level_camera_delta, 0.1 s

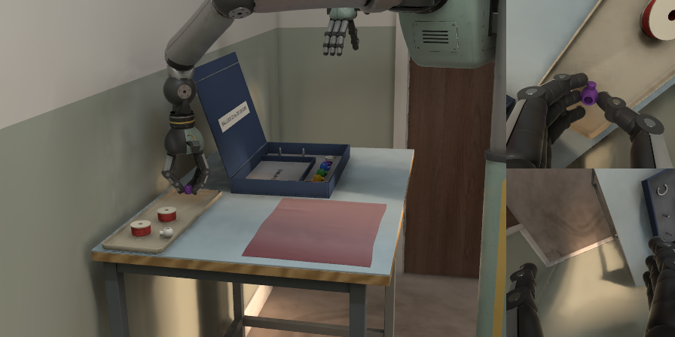R 274 236 2123, 0 100 0, -58 0 -81, 126, tips 0 -75 145, 23 74 147, 0 74 147, -23 74 147. L -175 487 1547, 1 100 0, -94 0 -34, 15, tips 0 15 144, 23 -12 145, 0 -18 147, -23 -12 145. Base. Camera 535, -1 28 96, 100 4 0

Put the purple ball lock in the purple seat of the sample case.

R500500500500500500500i500500500m500500500r500500500 L541466507500490500485t500493498i500501499m500510497r500500500 B500500500
